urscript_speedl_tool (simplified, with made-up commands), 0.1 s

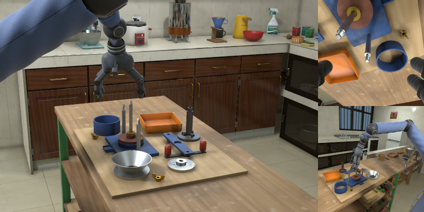R -133 411 1440, 3 93 36, -100 0 9, 123, tips 0 -73 176, 15 72 178, -15 72 178. Base. Camera 616, 1 30 95, 100 -2 0

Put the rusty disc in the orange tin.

speedl(in_tool([0.109, -0.123, -0.124, 0.00, 0.00, 0.00]), a=5)
rq_move(49)
set_thumb([0.000, 0.000, 0.000])
set_index([0.000, 0.000, 0.000])
set_middle([0.000, 0.000, 0.000])
set_base([0.000, 0.000, 0.00])
